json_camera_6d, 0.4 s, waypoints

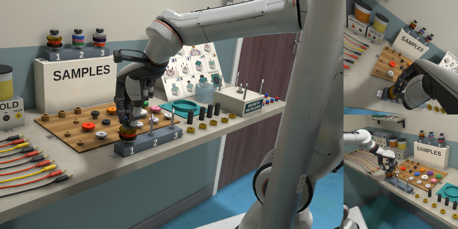R -117 12 954, -10 93 35, -49 -36 80, 16, tips 19 47 176, 34 84 178, 8 84 178, -14 60 80, -31 59 72. Base. Camera 463, 10 -93 -36
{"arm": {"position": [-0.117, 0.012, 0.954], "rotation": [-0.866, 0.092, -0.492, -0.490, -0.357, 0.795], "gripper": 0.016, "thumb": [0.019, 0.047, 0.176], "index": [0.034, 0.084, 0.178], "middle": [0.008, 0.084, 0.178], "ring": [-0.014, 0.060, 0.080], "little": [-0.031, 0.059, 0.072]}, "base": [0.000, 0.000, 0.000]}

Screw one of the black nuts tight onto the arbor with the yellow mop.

{"arm": {"position": [-0.116, 0.012, 0.954], "rotation": [-0.989, -0.128, 0.074, 0.115, -0.348, 0.931], "gripper": 0.001, "thumb": [0.027, 0.082, 0.162], "index": [0.030, 0.066, 0.171], "middle": [0.007, 0.065, 0.168], "ring": [-0.014, 0.060, 0.079], "little": [-0.030, 0.059, 0.072]}, "base": [0.000, 0.000, 0.000]}
